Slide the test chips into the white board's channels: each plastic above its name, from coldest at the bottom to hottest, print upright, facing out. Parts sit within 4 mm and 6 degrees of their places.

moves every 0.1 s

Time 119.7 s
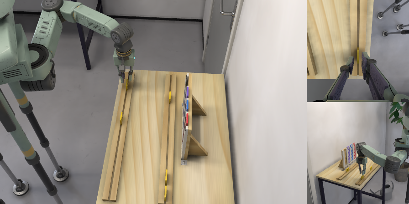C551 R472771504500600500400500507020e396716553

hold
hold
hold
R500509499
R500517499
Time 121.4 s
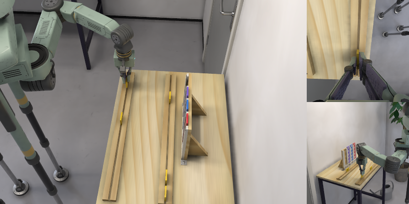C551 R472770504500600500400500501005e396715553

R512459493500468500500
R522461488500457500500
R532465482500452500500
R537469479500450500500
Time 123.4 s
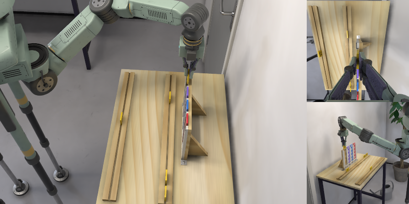C551 R535723467500600500600500493005e458683510

hold
R500500501
hold
hold
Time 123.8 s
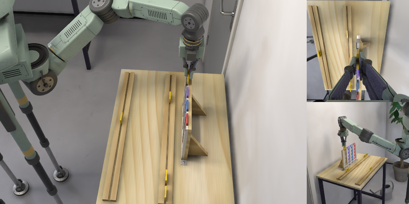C551 R535723467500600500600500492005e458683510

R500504501
R500508501
R500512501
R500514500
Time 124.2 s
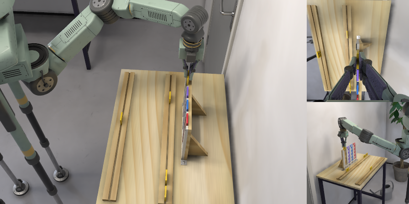C551 R535726467500600500600500492005e458684511

R500513500
R500511500500500500514
R500507500
hold
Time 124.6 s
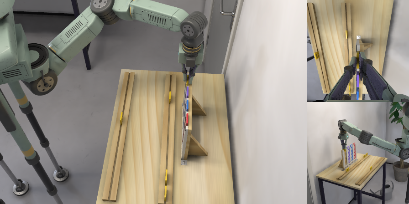C551 R535731467500600500600500492010e458686512

hold
hold
hold
hold
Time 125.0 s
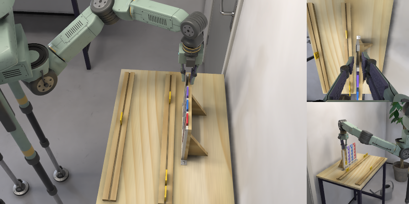C551 R535731467500600500600500492020e458686512

hold
R500494500
R498488501
R489489504e495501507
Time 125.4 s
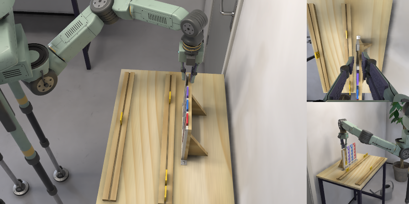C551 R535728467500600500600500492020e458685512

R480495509e490507518
R474504513e483507525
R471513516
R477527517
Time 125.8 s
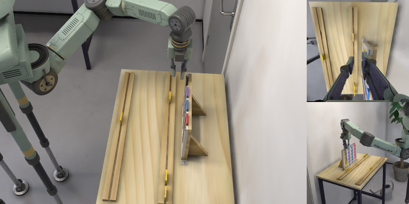C551 R524730472501600500600499493020e451687522

R486538518
R494545517
R498546516
R500548515
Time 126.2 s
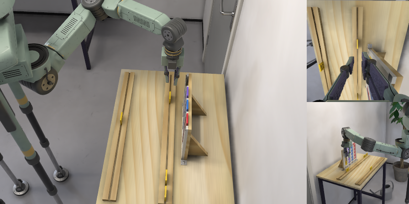C551 R520749480500600500600500492020e446695531

R500545513500499500500
R500540510
R500535507e500519507
R500524504e501515504
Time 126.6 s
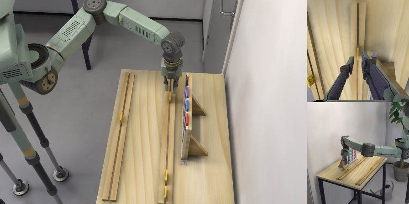C551 R520767484500600500600500493020e445704535

R500515501
R500507500
hold
hold
hold
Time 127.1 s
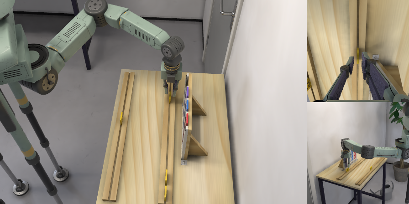C551 R520771485500600500600500493020e445706535

R500508500
R500516500
R500516500
R500511500
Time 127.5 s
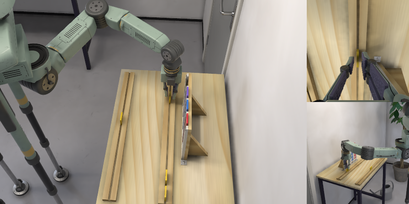C551 R520776485500600500600500493020e446709535

R500505500
hold
hold
R500500500500500500480
hold
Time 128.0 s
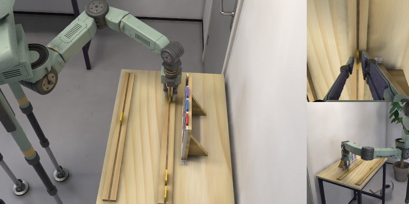C551 R520777485500600500600500493020e446709536

hold
hold
hold
hold
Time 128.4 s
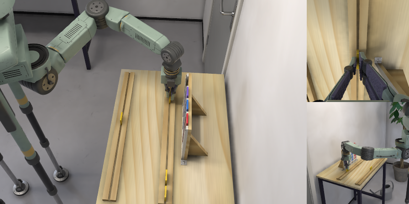C551 R520777485500600500600500493006e446709536

hold
hold
R500495500
R500486500
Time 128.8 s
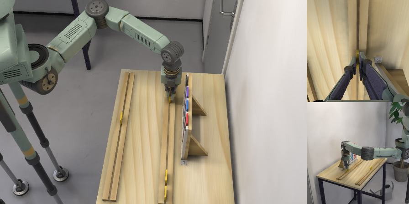C551 R520777485500600500600500493005e446709536

R499473500
R496459499
R496451496
R499448491
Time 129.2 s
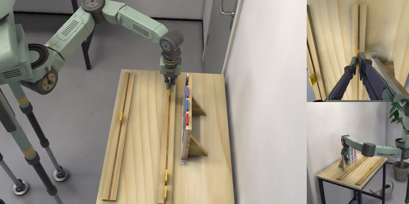C551 R519760484501600500600499494005e444701534

R502449487
R504450484
R507450482
R509450481500501500500e514481478
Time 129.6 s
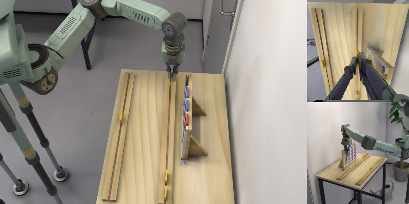C551 R521737477500600500600500493005e446690527

R513456481
R520463481
R525475483
R527489486
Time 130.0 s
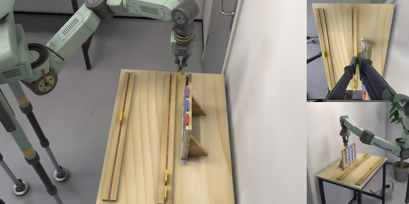C551 R529721469500600500600500493005e455684515

R522502491
R511510496
R504510499
hold
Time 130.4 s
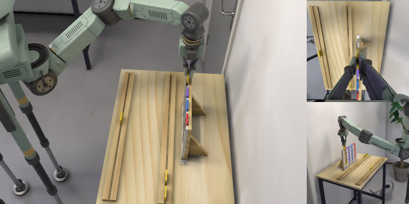C551 R535723467500600500600500493005e459685510

hold
hold
R500504501
R500509501
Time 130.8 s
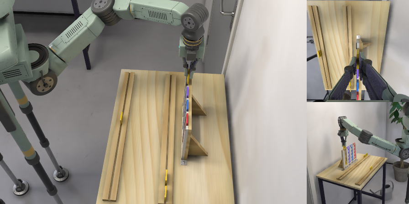C551 R535724467500600500600500492005e459686511

R500512501
R500514500
R500514499
R501512500500500500514
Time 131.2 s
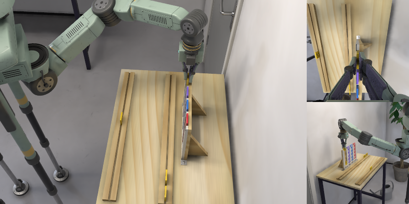C551 R535729467500600500600500493005e459688513

R500507500
hold
hold
hold
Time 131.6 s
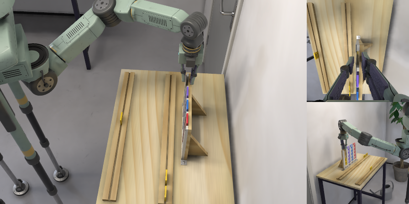C551 R535731467500600500600500492020e459689513

hold
hold
hold
R498495499
R493491498
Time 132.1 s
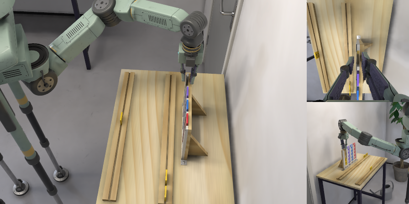C551 R534730466500600500600500493020e459688513

R479493496
R464500493
R455510491
R452518491e481511527
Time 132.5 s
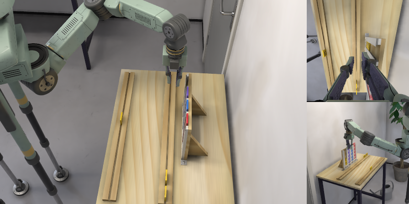C551 R518732463501600500600499493020e452686520

R451524492e485522528
R453528494e485519524
R453530494e483514521
R454530493
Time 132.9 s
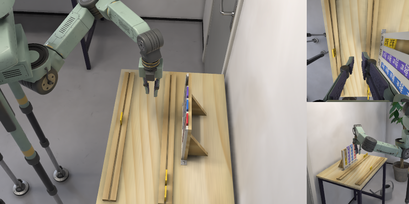C551 R498744460501600500600499492020e444693531

R455530493
R455531494
R454532494
R456532494
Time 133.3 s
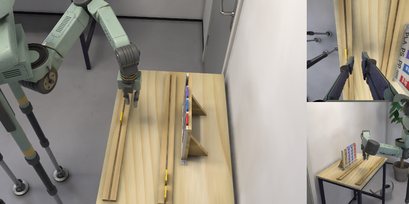C551 R478757458501600500600499493020e437696537

R464532495e493512508
R473532496e498514506
R485526498
R494518499
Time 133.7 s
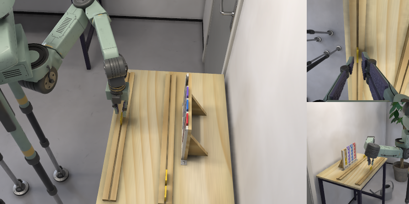C551 R468770456501600500600500493020e435701540

R499508500
hold
hold
hold
R500509500
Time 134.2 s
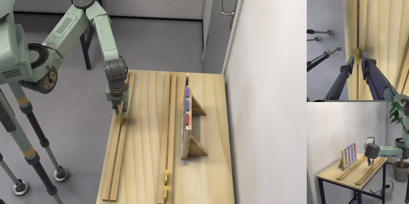C551 R468771456500600500600500492020e435702540

R501517499
R501516499
R500510500500500500480
hold
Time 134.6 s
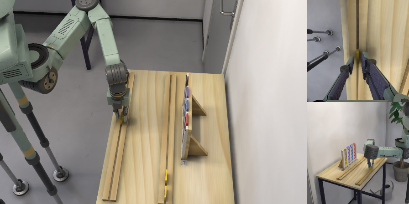C551 R468777456500600500600500493020e437704540

R500501500
hold
hold
hold
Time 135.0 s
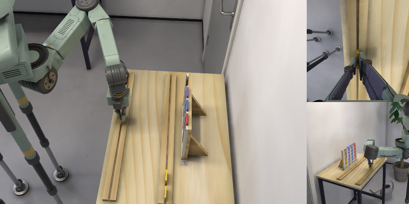C551 R468777456500600500600500493006e437704540

R500499500
R500492500
R500483501500501500500
R500472501500509500500
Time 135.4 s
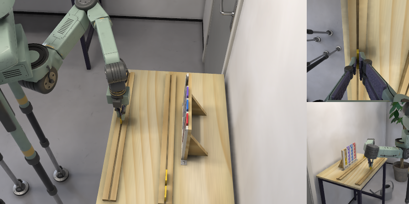C551 R468774456500600500600500492005e436702540

R502463501500518500500e496495500
R511460501500531501500
R522461503500544501500
R532465504501549500500
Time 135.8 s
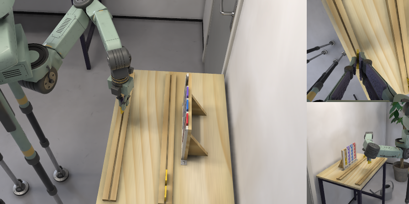C551 R473757457500600500586500448005e436702540

R537469505501549500500
R541471505500550500500e517496488
R542472506500550500500e515491487
R542472506500550499500e514486485
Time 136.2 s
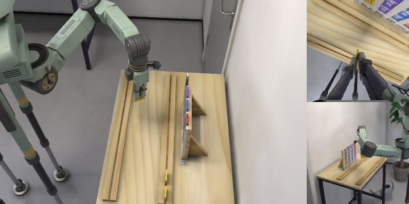C551 R490743460499600500528500404005e444701534

R542472505500550499500e517491484
R542472506500550499500e516488482
R542473506500550499500e517489480
R543473506500550498500
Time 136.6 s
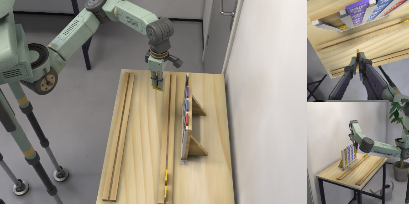C551 R509731462499600499454499411005e451696526

R543475506500549498500
R543478507501550499500
R541482507501549499500
R535491507501546499500e513491478
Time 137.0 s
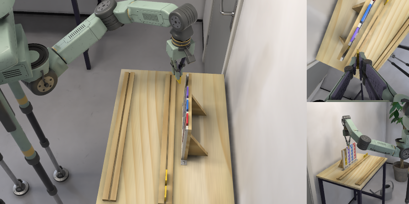C551 R527721465499600499406499466005e462696515

R528500506501540499500e508493484
R516506504500526499500
R507510501500512499500
R502508501
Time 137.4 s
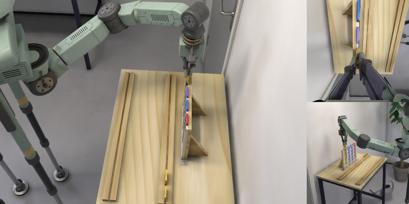C551 R535722467500600500400500507005e464695511

hold
hold
hold
R500504499
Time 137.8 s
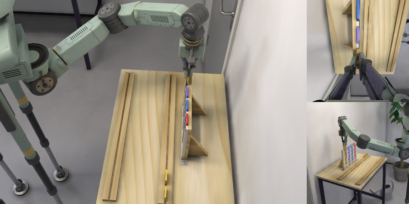C551 R535723467500600500400500507005e464696511

R500508499e496497503
R500512500e494494504
R499513500e496499505
R500513500e499504504
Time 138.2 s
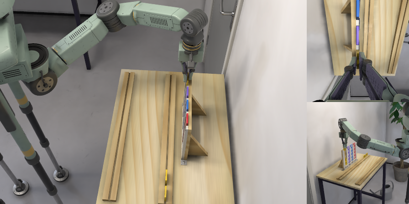C551 R535728466500600500400500507005e463695513

R501511500500500500514
R500507500
hold
hold
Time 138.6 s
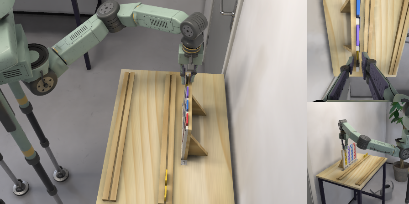C551 R535731466500600500400500507020e463696514

hold
hold
R500492500
R499485499
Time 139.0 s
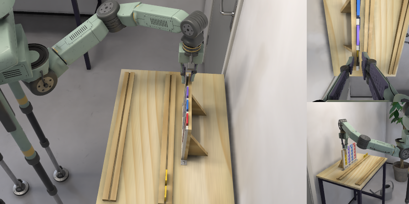C551 R535729466500600500400500507020e463696513

R493485494
R485490487
R474498477
R467505469
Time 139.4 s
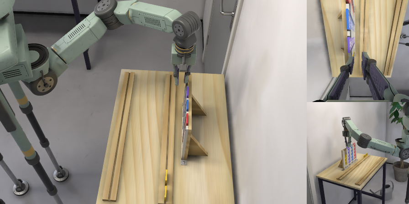C551 R526726459500600501400500507020e461693514

R471511461
R478516455
R486520450
R492521451
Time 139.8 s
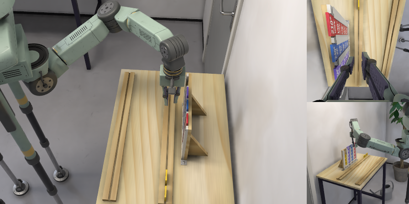C551 R518733439500600501400500507020e464693510

R495523450
R496523451
R496522451
R497522450
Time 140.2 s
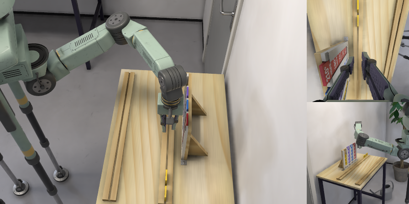C551 R516743417500600501400500507020e472696496

R497522451
R496523450
R496523451
R497522451
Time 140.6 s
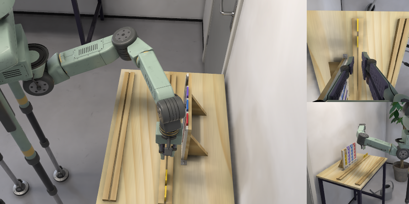C551 R514754395500600501400500507020e479700480

R497523451
R497524453
R497527460
R498528471
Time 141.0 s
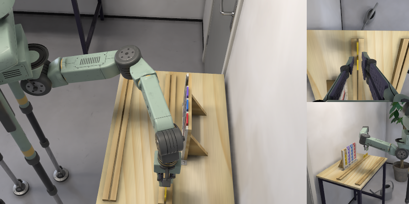C551 R513765376500600501400500507020e482706462

R499524484
R500516494
R501508499
hold
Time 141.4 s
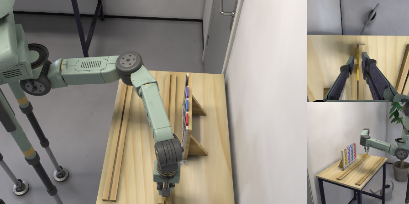C551 R513771373500600500400500507020e482710458

hold
hold
R500508500
R500516500
R500516500
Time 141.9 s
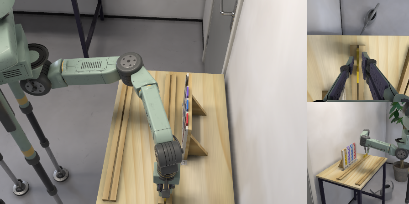C551 R513775373500600500400500507020e483712458

R500510500
hold
R500501500
R500500500500500500480
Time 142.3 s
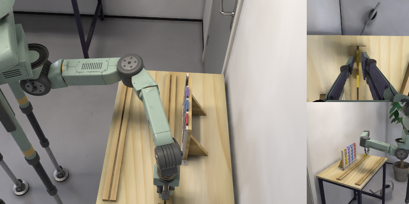C551 R513777373500600500400500507020e483713458

hold
hold
hold
hold
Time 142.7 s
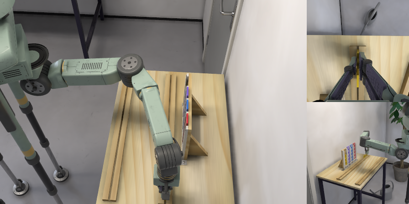C551 R513777373500600500400500507006e483713458

hold
R500499500
R500492500
R500482500
